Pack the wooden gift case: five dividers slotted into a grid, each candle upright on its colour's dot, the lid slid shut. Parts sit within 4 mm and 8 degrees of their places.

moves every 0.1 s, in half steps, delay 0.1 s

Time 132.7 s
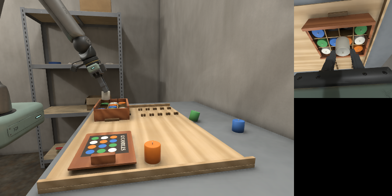C509 R449521435540591506483501599036e380399394

R487510508
hold
hold
hold
R500512500500500498500
R500528500499500496500
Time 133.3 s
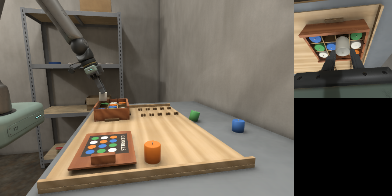C509 R446523437540591506483500599036e378400396

R500546502
R500558500
R500552500
R500536500
R500516498
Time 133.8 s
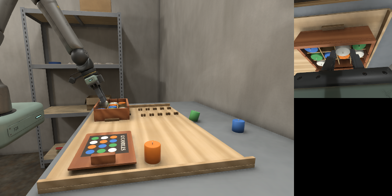C509 R446535437542591506483501599036e379406410

R498504500
R498500500
hold
R502500500500500500510
R500500500500500500507
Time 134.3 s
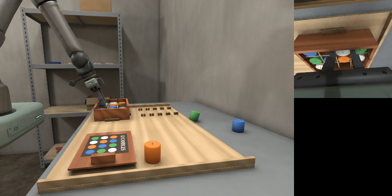C509 R446537437541591506483501599036e379407413

hold
hold
R500498500
R500486500
R502474498
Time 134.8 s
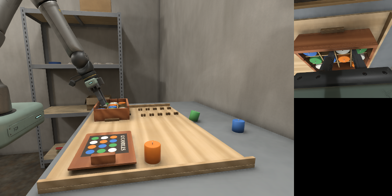C509 R446537437541591506483501599043e379407413

R507466489
R513464476
R526474452499500504500
R541486428499500508512
R550494413499500510500
